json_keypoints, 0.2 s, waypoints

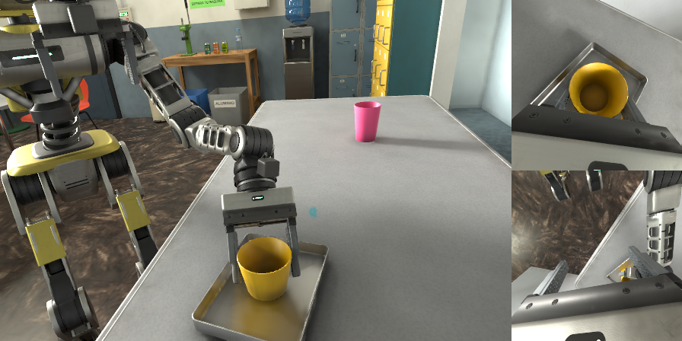R 397 74 1043, 0 0 -100, 0 100 0, 110. L 690 187 780, 63 -35 -70, -50 -87 -1, 75. Camera 1009 -10 1122, -77 47 -42, 55 83 -8
{"right": {"points": [396.6, 73.8, 1163.2, 396.6, 8.8, 1043.2, 396.6, 138.8, 1043.3]}, "left": {"points": [615.2, 229.2, 863.6, 666.4, 145.4, 779.7, 714.1, 227.8, 780.6]}}

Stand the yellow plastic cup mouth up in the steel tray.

{"right": {"points": [396.6, 73.7, 1163.1, 396.6, 8.7, 1043.1, 396.6, 138.7, 1043.1]}, "left": {"points": [615.3, 229.0, 857.1, 666.6, 145.7, 773.3, 713.9, 227.0, 774.2]}}
